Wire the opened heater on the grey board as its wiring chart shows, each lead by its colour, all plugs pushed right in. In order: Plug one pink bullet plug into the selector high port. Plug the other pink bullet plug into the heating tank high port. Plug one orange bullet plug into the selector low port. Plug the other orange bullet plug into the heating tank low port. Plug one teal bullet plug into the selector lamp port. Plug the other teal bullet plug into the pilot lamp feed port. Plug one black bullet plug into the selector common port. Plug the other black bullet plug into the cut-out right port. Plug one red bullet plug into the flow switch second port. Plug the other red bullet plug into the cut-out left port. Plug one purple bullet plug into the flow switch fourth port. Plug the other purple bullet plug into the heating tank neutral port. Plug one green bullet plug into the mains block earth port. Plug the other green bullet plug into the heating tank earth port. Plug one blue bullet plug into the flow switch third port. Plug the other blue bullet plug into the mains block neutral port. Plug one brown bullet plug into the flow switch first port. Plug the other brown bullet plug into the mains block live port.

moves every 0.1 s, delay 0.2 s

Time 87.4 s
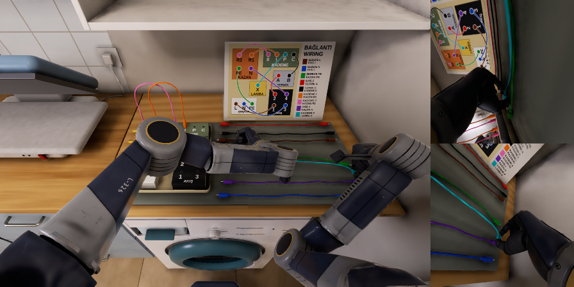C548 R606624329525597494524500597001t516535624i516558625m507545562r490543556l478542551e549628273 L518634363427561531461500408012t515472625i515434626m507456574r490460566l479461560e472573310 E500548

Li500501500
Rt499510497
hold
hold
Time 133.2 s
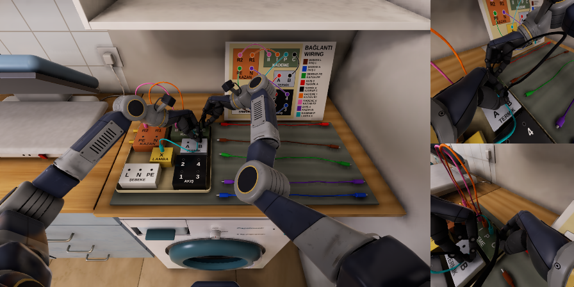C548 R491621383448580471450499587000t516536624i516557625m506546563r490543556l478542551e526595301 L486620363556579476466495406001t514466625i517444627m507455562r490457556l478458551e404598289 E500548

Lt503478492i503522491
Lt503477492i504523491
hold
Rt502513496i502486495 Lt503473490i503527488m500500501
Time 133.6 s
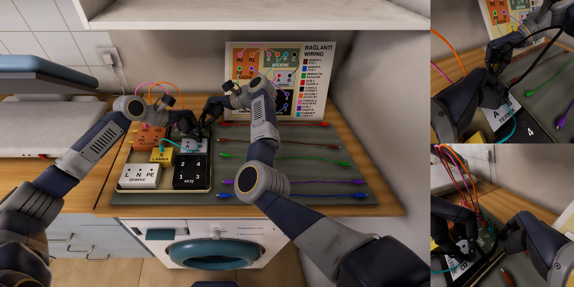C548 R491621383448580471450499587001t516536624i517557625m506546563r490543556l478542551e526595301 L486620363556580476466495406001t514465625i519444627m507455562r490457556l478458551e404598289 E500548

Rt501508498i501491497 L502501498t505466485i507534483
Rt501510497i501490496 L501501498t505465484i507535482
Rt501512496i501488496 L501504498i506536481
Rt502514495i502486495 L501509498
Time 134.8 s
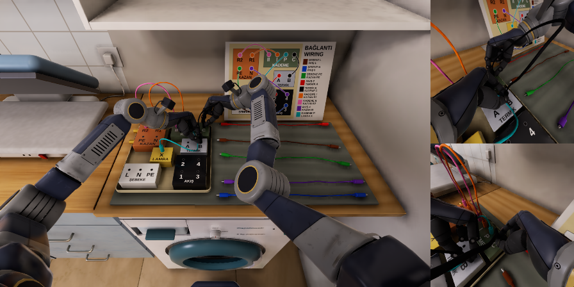C548 R491621383448580471450499587001t516536624i516558625m506546563r490543556l478542551e526595301 L486622363557579476466496406000t515464625i517444627m507455563r490457556l478458551e404600288 E500548

L502500498
hold
hold
Rt502512496i501487495
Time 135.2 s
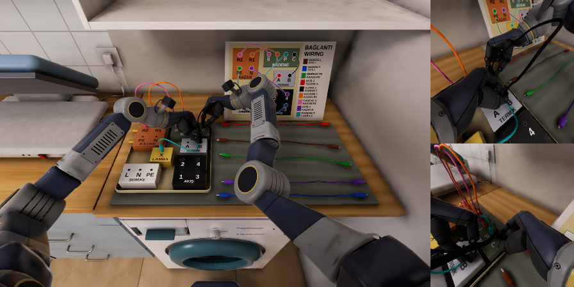C548 R491621383448580471450499587001t516536624i517558625m506546563r490543556l478542551e526595301 L486621363556579476466495406000t514464625i517444627m507455563r490457556l478458551e404599288 E500548

Rt502507498i501492497 Li506535482
Rt500502499i500498499 Lt503476490i503523490m500501503r500501502l500501501
Rt500499500i501501500 L501500498t502495497i500504497m500502507r500501504l501502505
Rt500498500i500502500 L501500498500500500500t501506499i498492499m500501507r500502508l501503506
R501499499t500497500i500503500 L501499499t501508499i498490498m500500506r500501505l501502507
Rt500496500i500504500r500500501 Lt501508500i498490498
R503497499t499495500i499505500m500500502r500500503l500500503 L499496499t500505500i499495499m500500502r500500502l500500502
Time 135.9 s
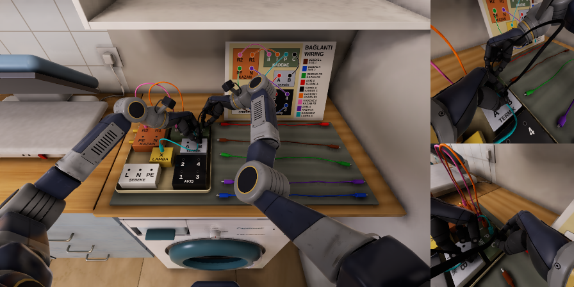C548 R491621383448580471450499587003t516534624i516560625m506546563r490543556l478542551e525595301 L486622363556579476466495406001t514466624i516442626m507457569r490458560l479460555e404599288 E500548

R509492502m500497505r500498506l500499504 L495489499t500501500i499499500m500500502l500500501e496493502
R518487506500501500500m500498508r500496505l501497504 L490479499i500501501r500500502e492488502
R532488508501502496500m500500505r500498505l501498505 L485468498m500500502r500500502e490484502
R543491507502503492500m500501504r500498503l500500503 L483459496e489482502
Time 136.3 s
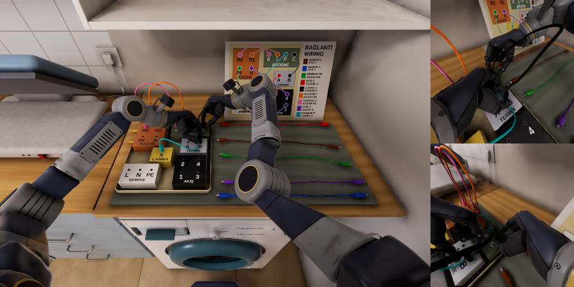C548 R493620383448580471450499587010t516529624i516565625m506545565r490543559l478542553e526594301 L485619363556579476466495406013t515473624i515433625m507456572r490459564l479461559e403598288 E500548

R548493505503505488500m500500502r500501503l500500503 L486453491501500501500i500501500r500501501e489478503
R550497504504506485500m500500502r500500502 L491450488502501503500e490473505
R551500504504506484500m500500502r500500502 L501449485504502507500e494467510
R551501504504506484500m500500502 L511451485505503510500e499461515
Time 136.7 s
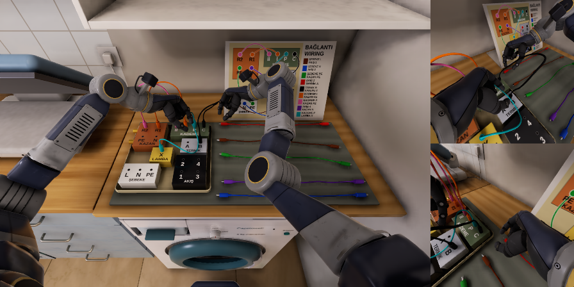C549 R510616387456586475455502589011t515529624i515566625m506544571r490540564l478540558e532592304 L478602361555580476466496406012t515472624i515434625m507457574r490459566l479461559e398589288 E500548

R550501503504506484500l500500501 L520459488506504511500e507462519
R550501503504506484500m500500502 L523469491506504511500e512466519
R550502503504506484500 L519482494504502508500e511476514
R550502503504506483500 L515490497503502505500e511484511
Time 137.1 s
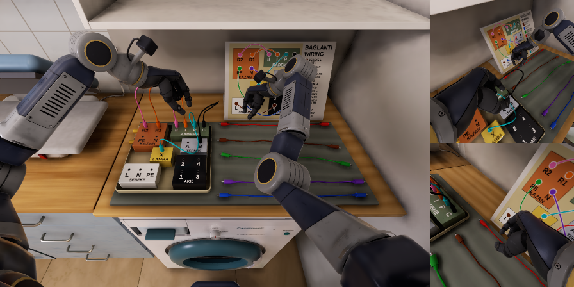C548 R534617390477596484465507593011t515529624i515566625m507544573r490540566l479539559e538594305 L481582356543588481463498407012t515472624i515434625m507457574r490460566l479461559e397574294 E500548

R549501503505506483500 L523491500505503507500e516481514
R548500503505506484500 L534492503507504512500
R550501502504506484500 L543498507508504515500
R551502502504506483500 L546506512509504515500
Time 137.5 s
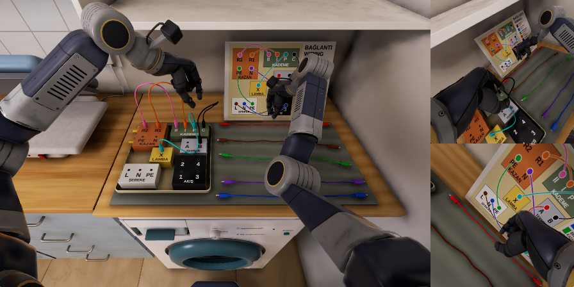C548 R557618392501600492476508597011t515529624i515566625m507544575r490540566l478539560e544597305 L489576355531594486459500409012t515472624i515434625m507457574r490460566l479461559e403563300 E500548

R550503502505506483500 L545516516510504515500
R548503501505507484500 L542524519509504515500e548489516
R548504500504507484500 L536531520509504514500
R547505500504506483500 L531536520509504512500
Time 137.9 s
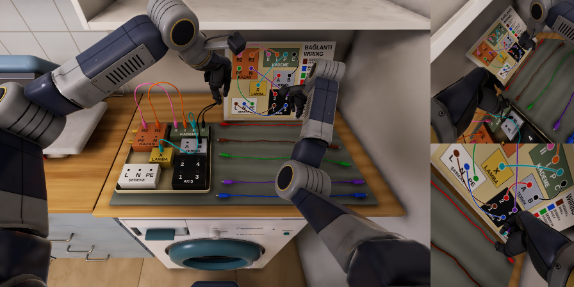C548 R580619393525597497487506599011t515529624i515566625m507544575r490540566l478539560e550600304 L507579361508600497453501412012t515472624i515434625m507457574r490460566l479461559e421554310 E500548

R543507500504505485500 L527541519508504511500
R536509500504504488500 L522544519507504511500e538514505
R524511499502503493500 L518548518507503511500e535514502
R513510499 L514549515507503510500
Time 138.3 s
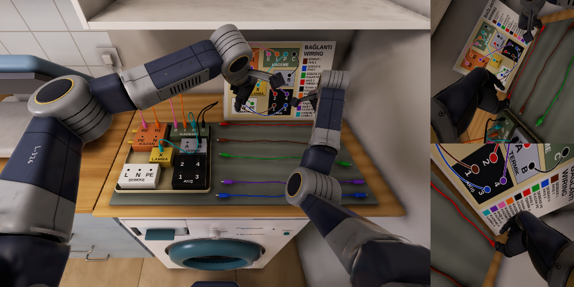C548 R602621394547588499498502600011t515529624i515566625m507544575r490540566l478539560e556603301 L522594371488599509447502415012t515472624i515434625m507456574r490460566l479461559e441555315 E500548

R505505499 L509546512506503508500
L505540509505502507500
R498499499 L502531505503501504500
L501521501
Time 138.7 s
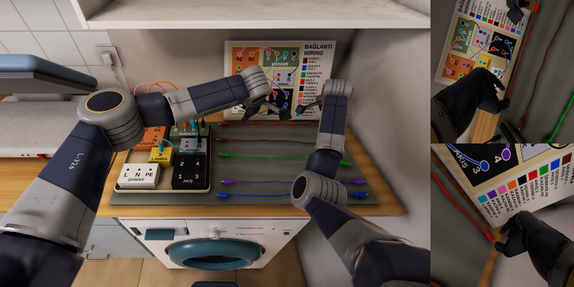C549 R610625394552585499501501600011t515529624i515566625m507544575r490540566l478539560e559605300 L528614378473594519443501418012t515472624i515434625m507456574r490460566l479461559e454561315 E500548

L499510500
L498503499
hold
hold
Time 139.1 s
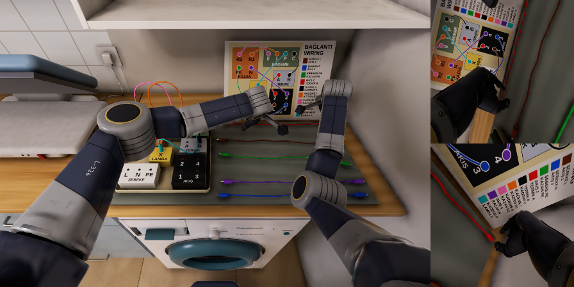C549 R610625394552585499500500600011t515529624i515566625m507544575r490540566l478539560e559605300 L529624380470593522442500418012t515472624i515434625m507456574r490460566l479461559e458567314 E500548

hold
hold
R498498499 L498499499
R497498499 L497499499
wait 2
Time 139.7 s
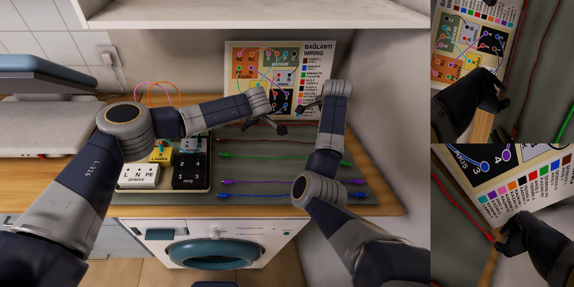C549 R609625394552585499500500600011t515529624i515566625m507544575r490540566l478539560e559605300 L529624380470593522442501418012t515472624i515434625m507456574r490460566l479461559e458567314 E500548

hold
R498505498500500493500
R497510499500500487500
R496514499501499484500
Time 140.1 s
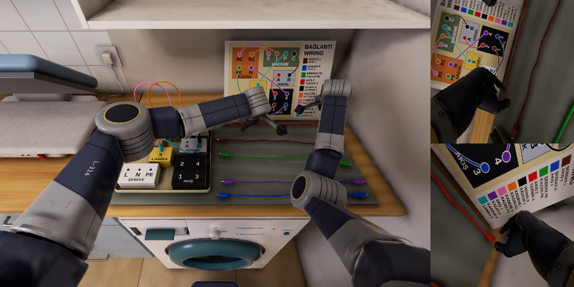C549 R609625394552585499500500600011t515529624i515566625m507544575r490540566l478539560e559605300 L529624380470593522442501418012t515472624i515434625m507456574r490460566l479461559e457567314 E500548

R497516499501499482500
R498516499500500484500
R498514499500500487500
R498508499501500492500
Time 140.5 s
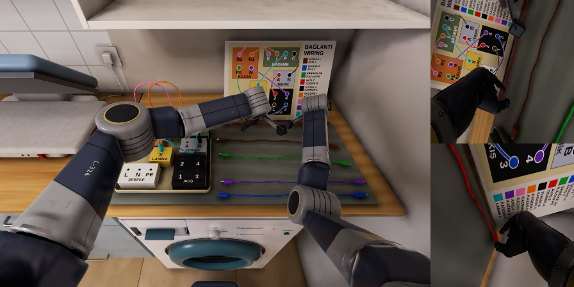C548 R609632395573568500500500600011t515529624i515566625m507544575r490540566l478539560e557611295 L529624380470593522442501418012t515472624i515434625m507456574r490460566l479461559e458567314 E500548

hold
hold
hold
R500499499
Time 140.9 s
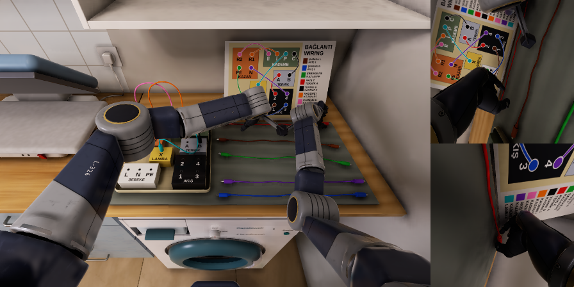C548 R609634395579561500500499600011t514528624i515566625m507544575r490540566l478539560e556614293 L529624380470593522442501418012t515472624i515434625m507456574r490460566l479461559e458567314 E500548

Rt502500501i499500500
hold
R500499498t503500501
hold
Rt503499500
Rt502505500i501496500
Rt501506500i501495500
Ri501495500
Rt500507499i500495500
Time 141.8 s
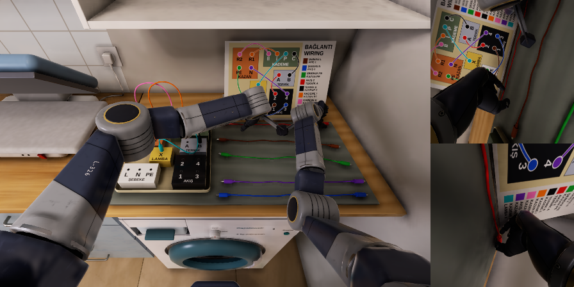C548 R609634395579561500500500600011t515529625i515566625m507544575r490540566l478539560e557614293 L529624380470593522442501418012t515472624i515434625m507456574r490460566l479461559e458567314 E500548

Rt500507499i500494500
Ri501494500
Rt501504499i501494498
Rt502513495i503485494m500500497r500501498l500500498
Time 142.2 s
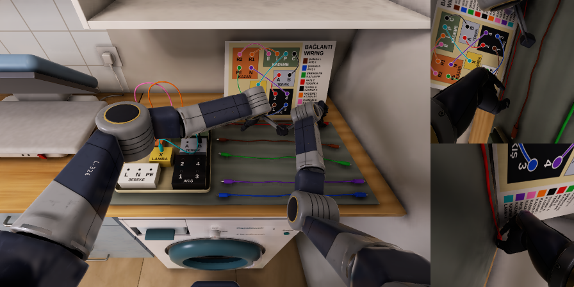C548 R609634395579561501500499600002t514536625i515561626m507544575r490540566l478539560e557614293 L529624380470593522442501418012t515472624i515434625m507456574r490460566l479461559e458567314 E500548

Rt503522491i504476489r500500497l501500497
Rt503524489i505474488m500500497
Rt503523490i503473488m500500497r500500497l501501497
R497504495498500501500t506521491m500500497r500500497 L499500499
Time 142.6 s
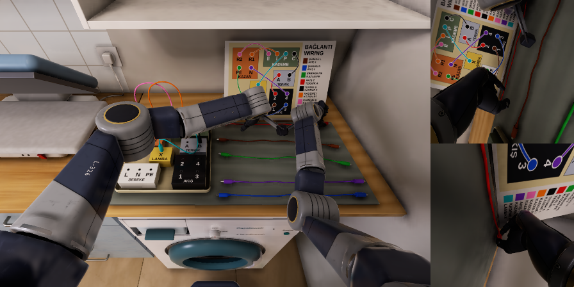C548 R609634395579561501500499600000t515537624i516560626m507544573r490540565l478539559e557614293 L529624380470593522442501418012t515472624i515434625m507456574r490460566l479461559e458567314 E500548

R499497492499501501500t510521491i503474488m500500497l500500498
R498494483501503504500t509520492i504478491m500500497r500500497l500500498
R498494471502505509500t507513496i502486495m500500497l500500498e492510488
R498492459503507512500t504512496i502487496m500500497r500501497l500501498
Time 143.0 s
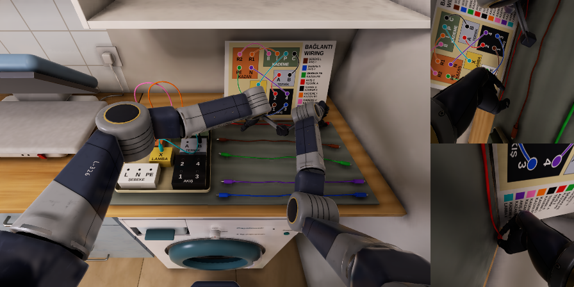C549 R609633393579562500500500600000t512538624i516559625m507544569r490540561l479540555e556614292 L529624380470593522442500418012t515472624i515434625m507456574r490460566l479461559e458567314 E500548

R498489452503509513500t503515495i502485494m500500497r500501497l500501498
R499488450502510513500t502518493i503482493m500500497l500501498
R499487450502509512500t502520492i504480491r499501498
R499486450502508512500t502523491i504478491m500501498l500501499
